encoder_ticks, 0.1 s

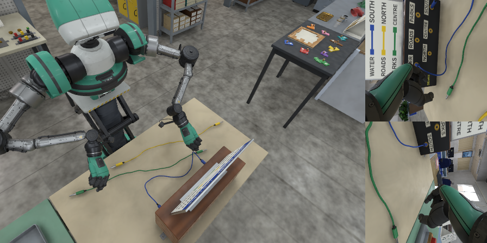R joints 46 69 -70 135 10 -93 47, 402 -305 106, 6 -63 -77, 100 9 0, 19, tips 15 23 124, 15 71 126, 6 43 73, -10 40 66, -21 39 60. L joints 80 47 -98 108 22 -62 33, 564 172 109, 38 49 -78, -80 60 -1, 19, tips 15 -23 124, 15 -70 125, 7 -44 74, -10 -40 66, -22 -39 59. Torso joints 306. Base. Camera 843 -329 991, -38 49 -78, 71 70 9
2567,2834,1255,3579,2159,990,2580,19,15,23,124,15,71,126,6,43,73,-10,40,66,-21,39,60,2964,2587,938,3272,2301,1340,2426,19,15,-23,124,15,-70,125,7,-44,74,-10,-40,66,-22,-39,59,306,0,0,2048

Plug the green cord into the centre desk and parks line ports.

2561,2820,1253,3569,2176,892,2651,19,15,23,124,14,70,126,6,43,74,-10,40,65,-21,39,60,2947,2559,944,3251,2287,1268,2478,19,15,-23,124,15,-71,125,7,-44,73,-10,-40,66,-21,-39,59,307,0,0,2048
